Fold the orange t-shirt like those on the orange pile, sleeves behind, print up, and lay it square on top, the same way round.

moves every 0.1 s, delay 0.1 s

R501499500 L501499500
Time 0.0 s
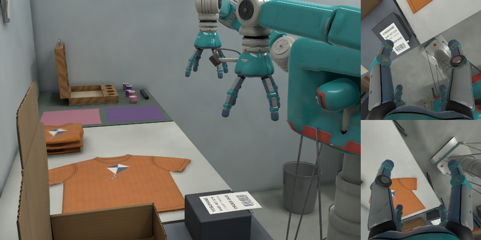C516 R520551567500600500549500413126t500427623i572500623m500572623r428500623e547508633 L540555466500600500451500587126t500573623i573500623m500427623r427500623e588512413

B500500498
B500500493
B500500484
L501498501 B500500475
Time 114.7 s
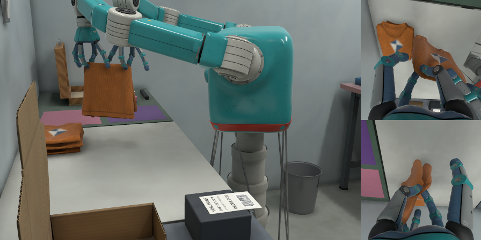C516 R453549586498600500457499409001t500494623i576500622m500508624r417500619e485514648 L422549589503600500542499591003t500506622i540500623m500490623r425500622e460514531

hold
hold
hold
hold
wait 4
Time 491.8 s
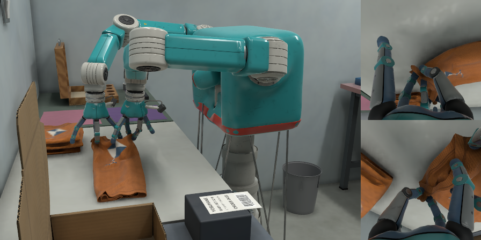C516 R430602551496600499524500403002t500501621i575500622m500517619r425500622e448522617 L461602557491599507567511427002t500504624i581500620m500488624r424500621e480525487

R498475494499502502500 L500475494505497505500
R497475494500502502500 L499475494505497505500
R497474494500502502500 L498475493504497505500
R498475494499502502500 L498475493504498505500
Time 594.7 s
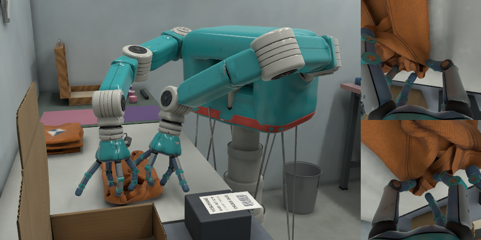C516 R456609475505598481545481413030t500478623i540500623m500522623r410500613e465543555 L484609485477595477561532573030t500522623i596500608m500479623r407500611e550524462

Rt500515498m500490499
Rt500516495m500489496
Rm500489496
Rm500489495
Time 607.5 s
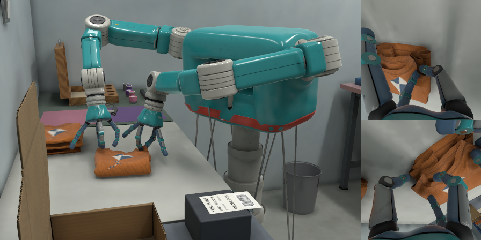C516 R434607547512595470526468409055t500462623i540500623m500531623r410500613e422523627 L470610551475596484561528574001t500505622i596500608m500491623r406500611e522545501

hold
hold
hold
R501499501
R501500501
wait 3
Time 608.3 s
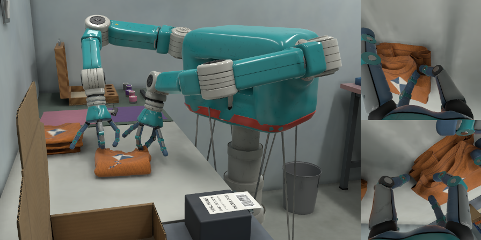C516 R434607548512595470526468409056t500462623i540500623m500532623r410500613e422523627 L470610551475596484561528574001t500505622i596500608m500491623r406500611e522545501

R500498499 L500499500
R499498498 L499499499 B498500500
R498499497 L497499497 B496500500
R497499497 L496498496 B494500500
R494498495 L495498495 B492500500
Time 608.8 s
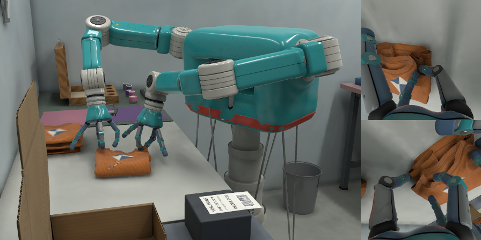C516 R434607547512595470526468409056t500462623i540500623m500532623r410500613e423523627 L470610551475596484561528574001t500505622i596500608m500491623r406500611e523545501

R493498493 L494498493 B490500500
R492499492 L492498492 B488500500
R491499491 L491499491 B487500499
R490499491e500502491 L490499491 B486500499
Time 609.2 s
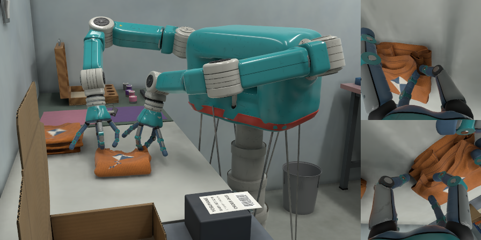C516 R434607547512595470526468409056t500462623i540500623m500532623r410500613e426524628 L470610551475596484561528574001t500505622i596500608m500491623r406500611e526544504

R490499490e500501492 L490499490 B485500499
R489498490e500503491 L490498490 B485500499
R489498490e500504492 L489498490 B484500499
R489499489e500505492 L489499489 B484500499
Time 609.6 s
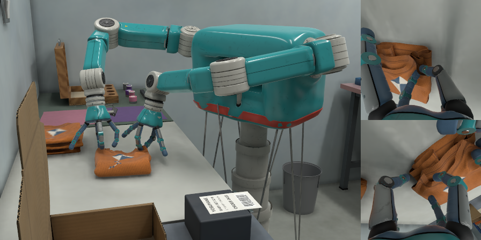C516 R434607547512595470526468409056t500462623i540500623m500532623r410500613e430526629 L469610551475596484561528574001t500505622i596500608m500491623r406500611e531544508

R490498490e501502490 L490498490 B485500499
R490499490e500503491 L490499490 B486500499
R490499491 L491499491 B486500499
R492499492 L492498492 B487500499
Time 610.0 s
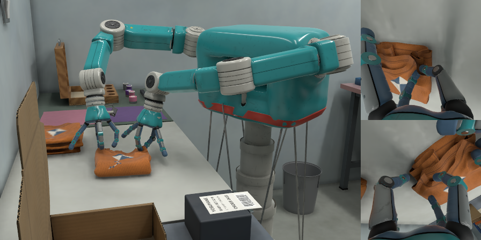C516 R434607547512595470526468409056t500462623i540500623m500532623r410500613e435527629 L469610551475596484561528574001t500505622i596500608m500491623r406500611e536545512

R493498493 L494498494 B489500499
R494498493 L494498494 B491500499
R495499495 L495499495 B493500499
R497499498 L497499497 B495500500
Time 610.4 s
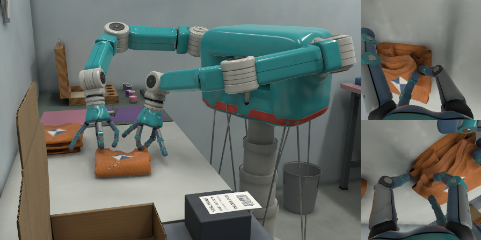C516 R434607547512595470525468409056t500462623i540500623m500532623r410500613e439529629 L469610551475596484561528574001t500505622i596500608m500491623r406500611e539545516

R499498498 L499499499
R502499499 L502499499
R503499498 L503499498500499500500 B500500499
R503498498 B500500496
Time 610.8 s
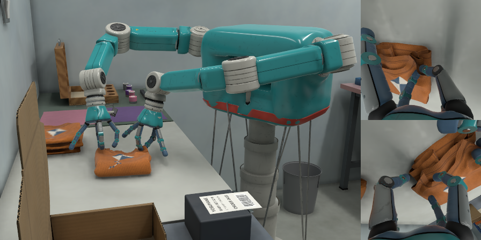C516 R434607547512595470525468409056t500462623i540500623m500532623r410500613e440530629 L470610551475596484561528574001t500505622i596500608m500491623r406500611e540545517

R502498498499499501500 L502498500 B500500493
R502498498 L502498498500499500500 B500500491
R503499496500499500500 L502499496 B500499489
R503498493500498500500 L503499495500498500500 B500499487
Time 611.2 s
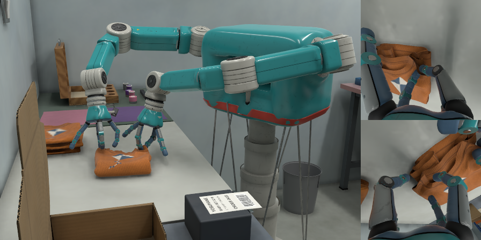C516 R434607549511594469525467409056t500462623i540500623m500532623r410500613e441530631 L470610552475596484562528574001t500505622i596500608m500491623r406500611e539544517

R504498491500498500500 L504498494500498500500 B500498485
R504499489500498500500 L504498493500498500500 B500498483
R505499488500497500500 L505499491500497500500 B500497482
R506499486500496500500 L505499490500497500500 B500496481
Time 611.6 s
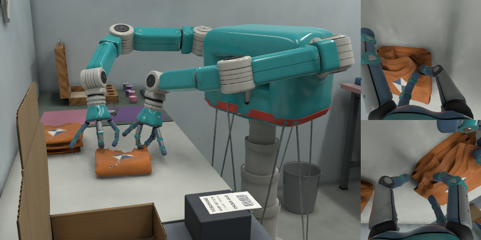C516 R433607550511595469523467408056t500462623i540500623m500532623r410500613e443531632 L469610553475596485563528573001t500505622i596500608m500491623r406500611e537544515

R506498484500496500500 L506499489500497500500 B500495479
R506498483500496500500e504501482 L506499488500496500500 B500495478
R507498482500496500500 L507499488500496500500 B500494478
R507498481500496500500 L507498486500495500500 B500492478
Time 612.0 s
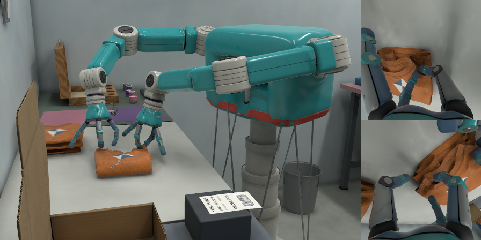C516 R433607551511595469523468408056t500462623i540500623m500532623r410500613e447532633 L469610554475596485564528572001t500505622i596500608m500491623r406500611e533544512

R508499480500496500500 L507498485500495500500 B499491478
R508499479499495501500 L507499485500495500500 B498490479
R509498479500495501500 L508499485500495500500 B498489478
R507498481500496500500 L507498486500496500500 B497488477
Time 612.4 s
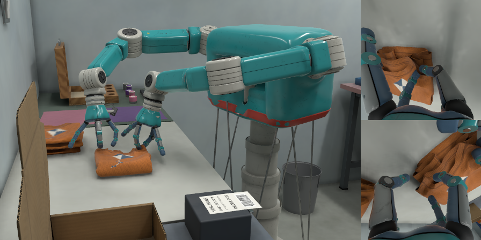C516 R432607551510595469523467408056t500462623i540500623m500532623r410500613e451534632 L468610554475596485563528572001t500505622i596500608m500491623r406500611e529544508

R507499480500496500500 L506499486500496500500 B497487479
R508499481500495500500 L507499487500495500500e505504488 B497486477
R507498482499496500500 L507499488500496500500 B496485480
R508499481500496500500 L507498486500496500500 B496484481
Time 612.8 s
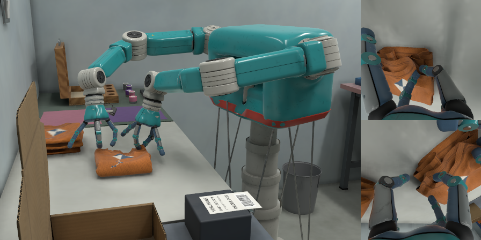C516 R432607550511594469523467408056t500462623i540500623m500532623r410500613e456537630 L468611553475596485563528572001t500505622i596500608m500491623r406500611e524544505

R508498483500496501500 L507497487500496500500 B496483479
R506498485500496501500 L506499489500496500500 B496482483
R506499485500496500500e507501482 L506499490500496500500 B496481484
R506498486500497500500 L506499490500497500500 B496480487
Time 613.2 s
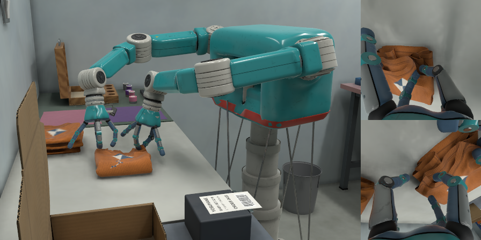C516 R432607550511595470524468408056t500462623i540500623m500532623r410500613e460539628 L468610553475596485563528573001t500505622i596500608m500491623r406500611e521544502

R505498487500497500500 L505499491500497500500 B496480489
R505498489 L504498493500497500500 B496479490
R504499491500498500500 L503498494499498500500 B496479492
R503498493 L503498495499498500500 B496478494
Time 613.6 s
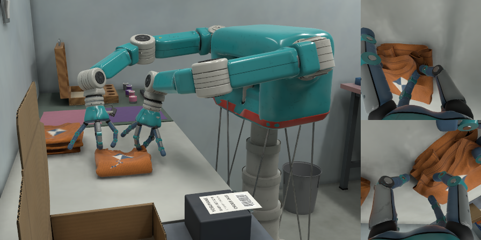C516 R433607549512595470524468409056t500462623i540500623m500532623r410500613e464540625 L468610552475596485562528574001t500505622i596500608m500491623r406500611e519544500

R503499495499499500500 L503499496
R502498499 L502499499
R504499500500499500500 L503499500 B498478498
R506498499 L505498500500499500500 B501478497
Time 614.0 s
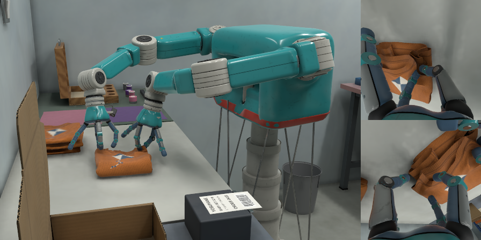C516 R433607548512594469525467409056t500462623i540500623m500532623r410500613e465540624 L469610552475596484562528574001t500505622i596500608m500491623r406500611e519544499

R507499498500499500500 L507499499 B503477501
R510499494500498500500 L510499497500498500500 B504476507
R514498491500497500500 L514498495500497500500 B505476507
R515497493 L515498497 B507476506
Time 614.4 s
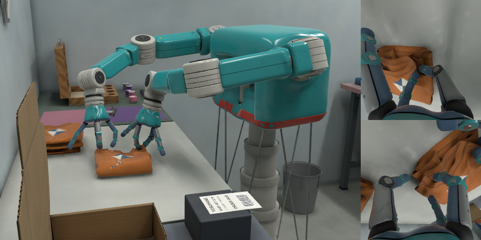C516 R433607549511594469524467409056t500462623i540500623m500532623r410500613e464540626 L468610553475596485562528573001t500505622i596500608m500491623r406500611e514543498

R515499497500498500500 L514499498500498500500 B509475507
R516499496500497500500 L515500497500497500500 B511475510
R519498493500497500500 L518499496500497500500 B512474511
R520498493500497500500 L519498497500497500500 B512474511
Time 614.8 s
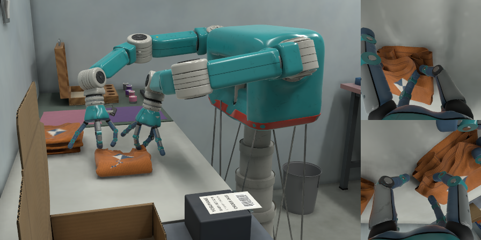C516 R432607550511594469524467409056t500462623i540500623m500532623r410500613e461539628 L468610553475596485563528573001t500505622i596500608m500491623r406500611e506543495

R519498495500498500500e500494500 L519499499 B513474511
R519498496500498500500e500493501 L519499499500498500500 B514474510
R519499497500498500500e499495500 L518499498500497500500 B514473510
R520499497500498500500 L519498499500497500500 B514473510
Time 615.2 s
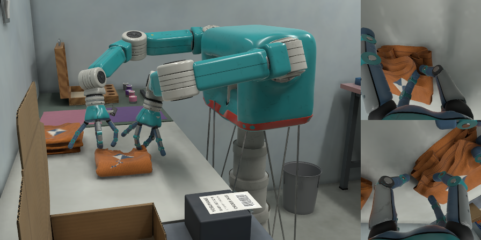C516 R433607549511595469524468408056t500462623i540500623m500532623r410500613e456537629 L468610553475596485562528573001t500505622i596500608m500491623r406500611e498544492

R519498496500497500500 L519498499500498500500 B514473511
R518498496500497500500 L518499499500498499500 B514472511
R518498496500498500500 L517499499500498499500 B513472511
R517498496500498500500 L516499499500498500500 B512472512
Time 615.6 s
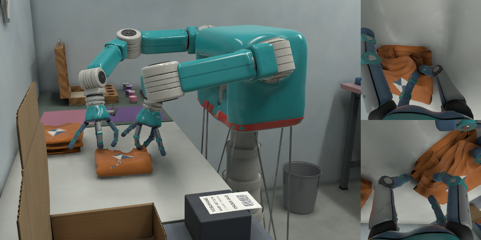C516 R433607549511595469524468409056t500462623i540500623m500532623r410500613e451535631 L469610552475596485562528573001t500505622i596500608m500491623r406500611e489544490

R516498496500498500500 L516499498500498500500 B511472513
R514499496500498500500 L514499498500498500500 B510471514
R513499497500498500500 L512498499500498500500 B509471515
R511498497 L510498499 B508471516
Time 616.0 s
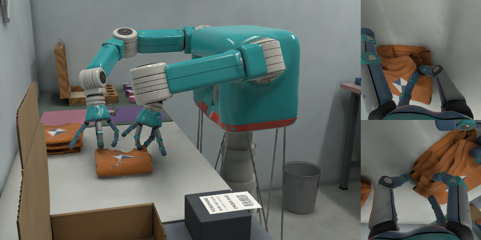C516 R433607549511595470524468408056t500462623i540500623m500532623r410500613e447534631 L469610552475596485562528573001t500505622i596500608m500491623r406500611e481545489

R508498497500499500500 L508499498500499500500 B507471516
R505499498 L505499499 B505471515
R503499500 L503499500 B503471514
R503498502 L503498502
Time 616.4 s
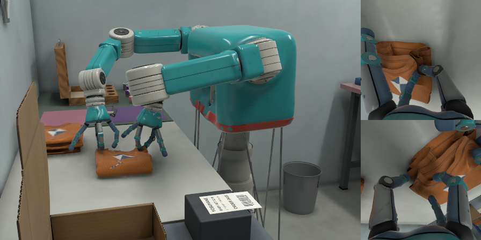C516 R434607546512595470527468409056t500462623i540500623m500532623r410500613e444534629 L470610550476596484560527575001t500505622i596500608m500491623r406500611e479546488

R500498505500501500500 L501498504500501500500
R498498506500502500500 L498499504500502500500
R498499506e499496505 L498499504
R499499504500501500500
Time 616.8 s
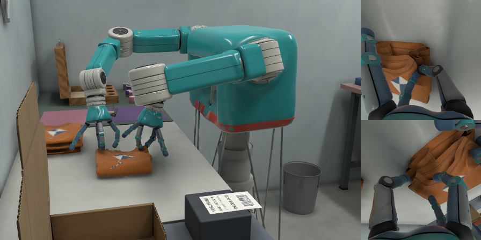C516 R434607547512595470526468409056t500462623i540500623m500532623r410500613e443534629 L470610551476596484561527575001t500505622i596500608m500491623r406500611e481546488

hold
L500498501500501500500
hold
hold
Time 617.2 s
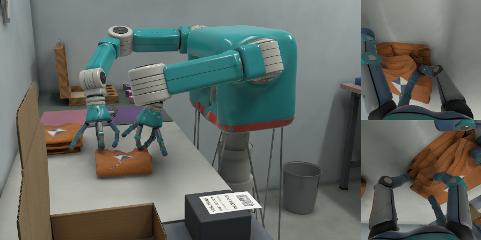C516 R434607547512595470526468409056t500462623i540500623m500532623r410500613e442533630 L469610551476596485561527574001t500505622i596500608m500491623r406500611e480546488

R501499502502500500500 B500500500
R502500504504500501500
R502500506505501501500
R503500505505500501500
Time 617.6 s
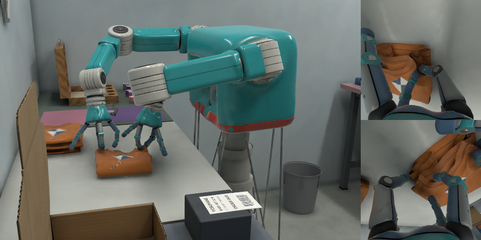C516 R434608549511596473526471408056t500462623i540500623m500532623r410500613e443532629 L469610551476596485561527574001t500505622i596500608m500491623r406500611e480546488

R503502505506501501500
R503503504507501501500
R502503503507500501500
R502504502506500500500
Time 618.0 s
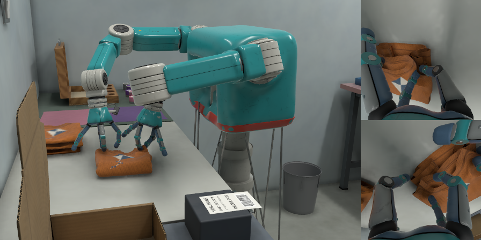C516 R435609551510598483525481405056t500462623i540500623m500532623r410500613e443531627 L469610551476596485561527574001t500505622i596500608m500491623r406500611e480546488

R502505501504501500500
R502506500503501500500
R501506500503500501500
R502506500
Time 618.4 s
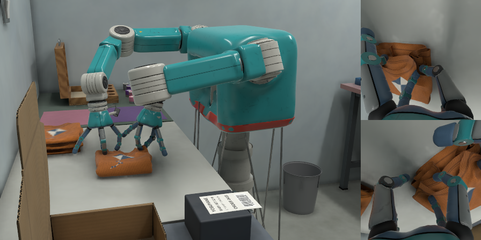C516 R435612551510599488524486404056t500462623i540500623m500532623r410500613e444532623 L469610551476596485561527574001t500505622i596500608m500491623r406500611e480546488

R501505500502500500500
R501504500
hold
hold
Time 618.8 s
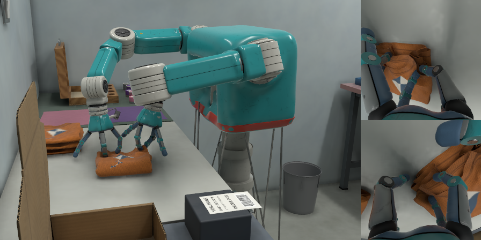C516 R436614551510599491524489404056t500462623i540500623m500532623r410500613e445534621 L469610551476596485561527574001t500505622i596500608m500491623r406500611e480546488

hold
hold
R501500500501500501500
R501500499
R501501499502500500500
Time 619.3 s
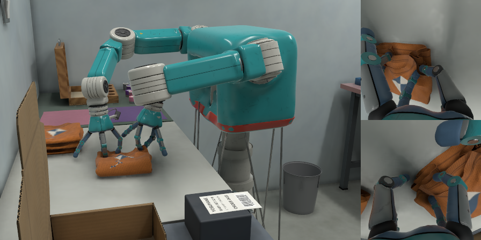C516 R436614551509599491524489404056t500462623i540500623m500532623r410500613e445534621 L469610551476596485561527574001t500505622i596500608m500491623r406500611e480546488

R500501499502500500500
R501501499502500501500
R501501500502500501500
R501501500t500500499
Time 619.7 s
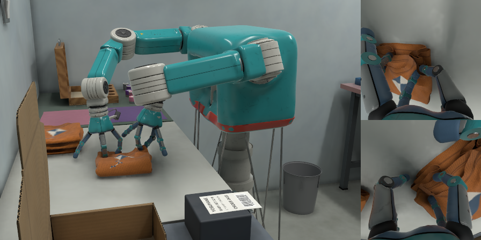C516 R436615550509599494524492403055t500462623i540500623m500531622r410500613e446534619 L470610551476596485561527574001t500505622i596500608m500491623r406500611e480546488

hold
Rt500499500
Rt500500501
Rt500507501m500492501
Rt500511504m500493502
Rt500511503m500493502
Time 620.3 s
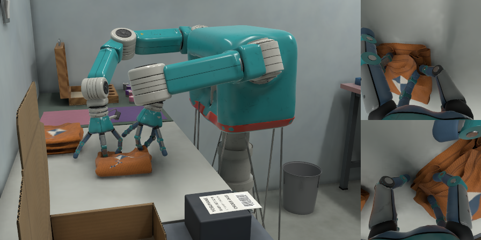C516 R436615550509599494524492403050t500465624i540500623m500528623r410500613e446534618 L470610551476596485561527574001t500505622i596500608m500491623r406500611e480546488

Rt500513501m500491500
Rt500513500m500489498
Rt500513500m500489498
Rt500514499m500489498
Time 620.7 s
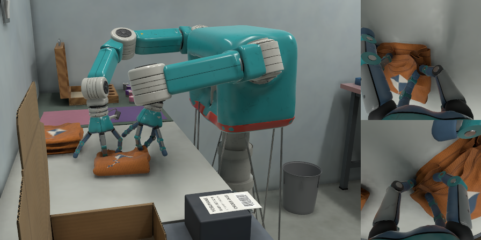C516 R436615550508599495524493403027t500480626i540500623m500520623r410500613e446534618 L470610551476596485561527574001t500505622i596500608m500491623r406500611e480546488

Rt500517496m500489497
Rt500516494m500489496
Rm500489496
Rm500489496
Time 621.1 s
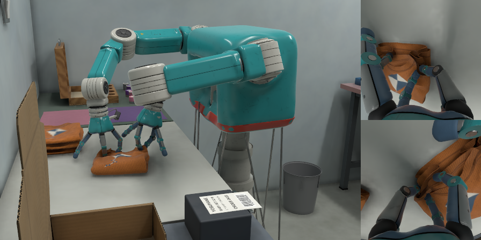C516 R436615550508599495524493403006t500494624i540500623m500512622r410500613e446534618 L470610551476596485561527574001t500505622i596500608m500491623r406500611e480546488

Rm500489496
Rm500488495
hold
Rm500488494 L500498501501498499500
Rm500488494 L500498502501495498500
L500498502501493498500
L500497503502492498500
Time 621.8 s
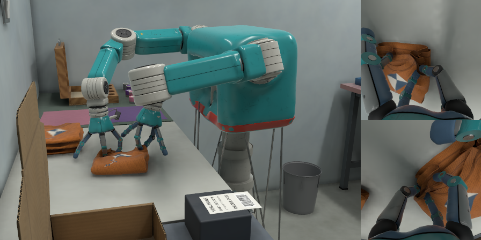C516 R436615550509599495524493403003t500494624i540500623m500510622r410500613e446534618 L469610552478596485559526576001t500505622i596500608m500491623r406500611e480546488

L500497504503491497500
L500497504503491497500
L500497504502490497500
L499497503502490497500
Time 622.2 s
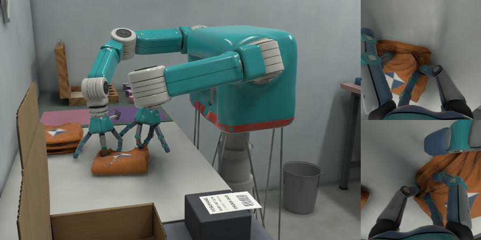C516 R436615550509599495524493403003t500494624i540500623m500510622r410500613e446534618 L469609553484598486550521584001t500505622i596500608m500491623r406500611e480547489

L500497503503491497500
L500497503503492497500
L500497503502493497500
L500497502501494498500
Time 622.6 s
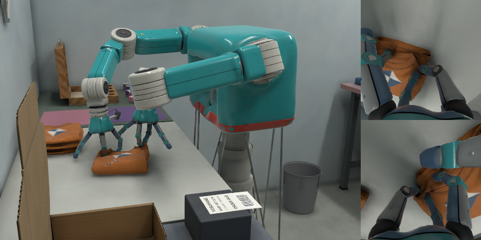C516 R436615550509599495524493403003t500494624i540500623m500510622r410500613e446534618 L469609554490599487538515591001t500505622i596500608m500491623r406500611e480549489

L500498501
hold
hold
Lt500510499m500493500
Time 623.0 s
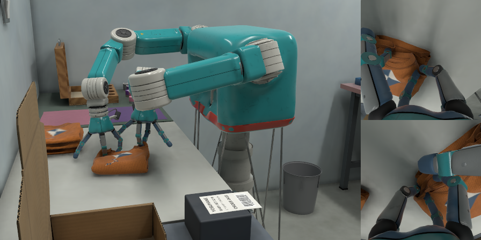C516 R436615550509599495524493403003t500494624i540500623m500510622r410500613e446534618 L469608555493599488533514593001t500505622i596500608m500491623r406500611e480549490

hold
Lt500511500m500493500
Lt500516502m500493500
Lt500518502m500492500
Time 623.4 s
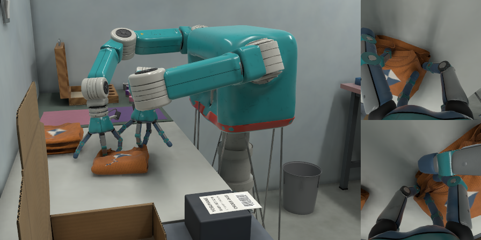C516 R436615550509599495524493403003t500494624i540500623m500510622r410500613e446534618 L469608555493599488533514593017t500515621i596500608m500485622r406500611e480549490

Lt500518501m500491500
Lt500514501m500490501
Lt500508500m500489501
hold
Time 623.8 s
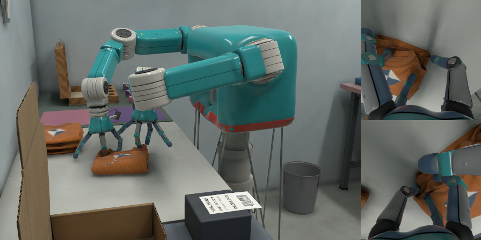C516 R436615550509599495524493403003t500494624i540500623m500510622r410500613e446534618 L469608555493599488533514593047t500536623i596500608m500475623r406500611e480549490

hold
hold
hold
hold
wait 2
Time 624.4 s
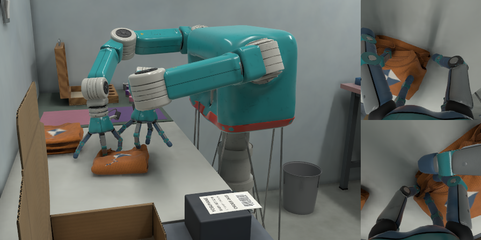C516 R436615550509599495524493403003t500494624i540500623m500510622r410500613e446534618 L469608555493599488533514593056t500538623i596500608m500469623r406500611e480549490

hold
hold
hold
hold
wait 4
